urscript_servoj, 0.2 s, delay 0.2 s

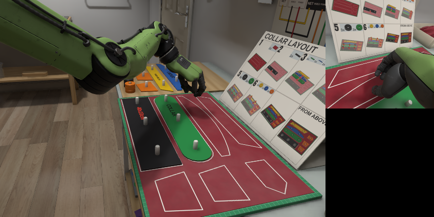R joints 25 45 66 -89 109, 477 -642 85, 30 -17 -94, -51 -86 0, 23, tips 15 28 125, 24 65 125, 7 65 125, -10 40 66. Torso joints 712. Base. Camera -273 -520 397, 89 -3 -45, -2 -100 3
servoj([0.4307, 0.7887, 1.1546, -1.5447, 1.8954])
rq_move(195)
set_thumb([0.015, 0.028, 0.125])
set_index([0.024, 0.065, 0.125])
set_middle([0.007, 0.065, 0.125])
set_ring([-0.010, 0.040, 0.066])
set_torso([0.712])
set_base([0.000, 0.000, 0.0000])

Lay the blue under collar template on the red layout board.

servoj([0.4258, 0.7906, 1.1608, -1.5447, 1.8999])
set_base([0.070, 0.000, 0.0138])
